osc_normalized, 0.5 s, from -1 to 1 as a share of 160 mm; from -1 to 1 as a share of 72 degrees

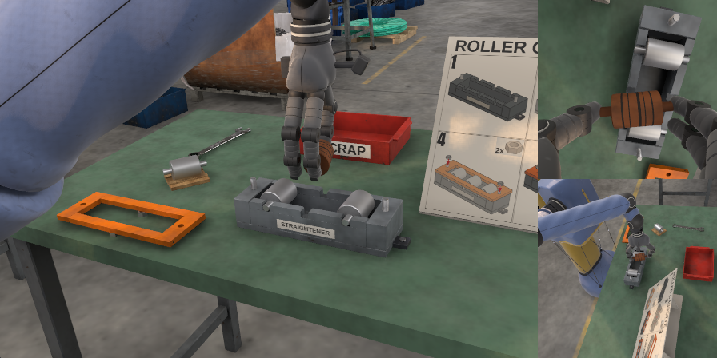R 686 -183 972, 0 0 -100, -93 -38 0, 84, tips 0 -43 177, 15 62 179, -15 64 178. Base. Camera 63 -713 1306, 63 65 -42, 69 -72 -8

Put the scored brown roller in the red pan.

[0.643, 0.313, 0.033, 0.002, 0.002, 0.351, 0.10, 0.000, 0.000, 0.000, 0.000, 0.000, 0.000, 0.000, 0.000, 0.000, 0.000, 0.000, 0.000]
